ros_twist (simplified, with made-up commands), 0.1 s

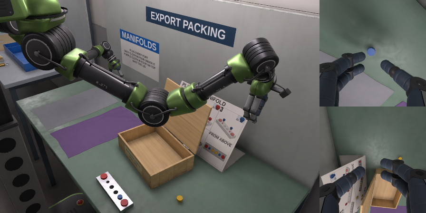R 534 -700 406, 0 0 -100, -100 -8 0, 26, tips 0 -22 146, 12 21 147, -12 20 146. L 666 389 79, 0 0 -100, 50 -87 0, 26, tips 0 22 145, 12 -21 146, -12 -21 147. Base. Camera -158 -1000 871, 56 63 -54, 75 -66 1

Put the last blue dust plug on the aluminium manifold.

right_twist: {linear: {x: 0.000, y: 0.000, z: 0.000}, angular: {x: 0.00, y: 0.00, z: 0.00}}
right_gripper: {position: 0.026}
right_thumb: {thumb_x: 0.000, thumb_y: 0.000, thumb_z: 0.000}
right_index: {index_x: 0.000, index_y: 0.000, index_z: 0.000}
right_middle: {middle_x: 0.000, middle_y: 0.000, middle_z: 0.000}
left_twist: {linear: {x: 0.002, y: 0.006, z: -0.059}, angular: {x: 0.00, y: 0.00, z: 0.00}}
left_gripper: {position: 0.026}
left_thumb: {thumb_x: 0.000, thumb_y: 0.000, thumb_z: 0.000}
left_index: {index_x: 0.000, index_y: 0.000, index_z: 0.000}
left_middle: {middle_x: 0.000, middle_y: 0.000, middle_z: 0.000}
cmd_vel: {linear: {x: 0.000, y: 0.000}, angular: {z: 0.00}}
